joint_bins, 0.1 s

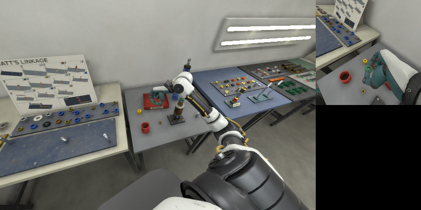R joints 17 50 121 71 -78 24, 473 -275 180, -10 42 -90, 98 22 -1, 11, tips 18 29 107, 18 63 108, 6 45 62, -10 42 56, -22 42 51. Torso joints 278. Base. Head -32 43. Camera 105 -49 636, 56 -39 -74, -53 -85 5

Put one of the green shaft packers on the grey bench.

122 111 126 105 129 131 0 128 128 128 128 128 128 128 128 128 128 128 128 128 128 128 128 128 128 128 128 128
